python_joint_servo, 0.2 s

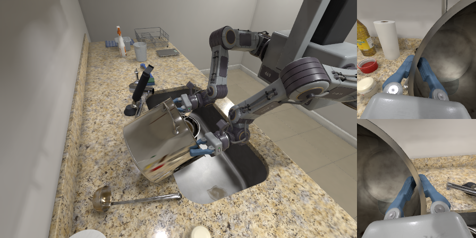R joints 108 -6 31 94 62 71 20, 546 -114 468, 100 -3 -3, -3 -98 21, 3. L joints 110 -5 28 97 56 71 17, 546 130 465, 100 2 -4, 1 -97 -23, 4. Torso joints 701. Base. Camera 714 434 901, -27 -70 -66, -94 35 1
right.servo_j([1.890, -0.108, 0.547, 1.644, 1.082, 1.232, 0.351])
right.gripper.move(0.003)
left.servo_j([1.924, -0.081, 0.481, 1.697, 0.969, 1.244, 0.290])
left.gripper.move(0.004)
torso.move(0.701)
base.move(0.000, 0.000, 0.000)

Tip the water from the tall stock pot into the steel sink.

right.servo_j([1.600, 0.088, 0.930, 1.623, 1.500, 1.515, 0.359])
right.gripper.move(0.001)
left.servo_j([1.662, 0.134, 0.855, 1.695, 1.371, 1.502, 0.292])
left.gripper.move(0.000)
torso.move(0.700)
